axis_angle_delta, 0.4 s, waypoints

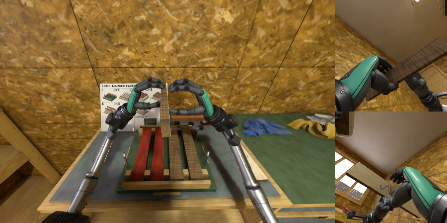R 440 -18 724, -3 100 0, -3 0 100, 57, tips 15 11 124, 21 82 126, 4 82 125, -12 83 122, -28 85 109. L 491 21 721, 3 -100 8, 2 -8 -100, 42, tips 16 -18 124, 20 -75 125, 4 -75 126, -12 -75 122, -28 -71 110. Base. Head 0 26. Camera 135 0 871, 85 0 -52, 0 -100 0

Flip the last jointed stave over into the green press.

right position: 2.8 -11.2 -4.9; rotation: -1.00 0.00 -0.01 21.5; gripper: 5.6; thumb: 0.0 0.0 0.0; index: 0.0 0.1 0.0; middle: 0.0 0.0 0.0; ring: 0.0 0.1 0.0; little: 0.0 0.0 0.0
left position: 1.1 4.0 -5.1; rotation: 1.00 0.04 -0.01 26.4; gripper: 2.7; thumb: 0.4 -4.3 -1.6; index: 0.0 2.4 -0.7; middle: 0.0 1.4 -0.4; ring: 0.1 0.6 -0.1; little: 0.0 0.0 0.0
